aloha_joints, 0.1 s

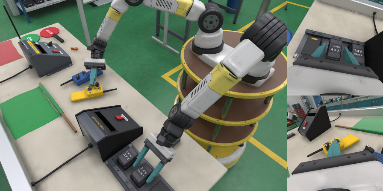R joints 46 62 1 80 74 67 34, 684 -395 55, 66 66 -35, 71 -70 0, 0. L joints 10 51 13 103 34 -22 133, 784 150 53, 69 0 -72, 0 -100 0, 68. Camera 994 418 842, -43 -53 -73, -77 64 -1
[0.180, 0.894, 0.224, 1.789, 0.587, -0.386, 2.323, 0.62, 0.804, 1.080, 0.018, 1.394, 1.286, 1.175, 0.602, 0.00]

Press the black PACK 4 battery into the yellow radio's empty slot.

[0.175, 0.893, 0.219, 1.786, 0.594, -0.380, 2.319, 0.62, 0.802, 1.082, 0.014, 1.395, 1.283, 1.168, 0.603, 0.00]
